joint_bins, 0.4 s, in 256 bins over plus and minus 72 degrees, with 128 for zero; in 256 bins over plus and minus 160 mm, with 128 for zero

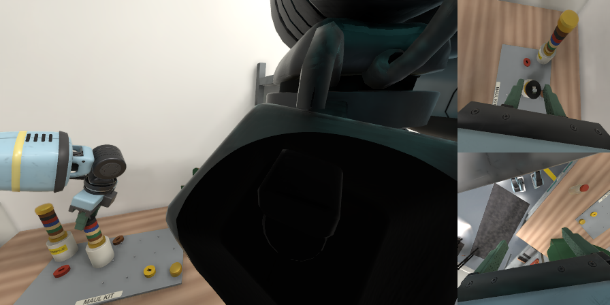R joints 145 8 -68 102 -55 107 -75, 298 13 373, 0 0 -100, 0 100 0, 110. L joints 7 118 9 108 93 -94 -38, 379 554 182, -23 45 -86, 88 47 1, 40. Torso joints 415. Base. Camera 196 33 522, 88 34 -34, 36 -93 0

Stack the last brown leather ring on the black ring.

128 128 128 128 128 128 128 255 109 139 140 117 139 132 136 92 128 128 128 128
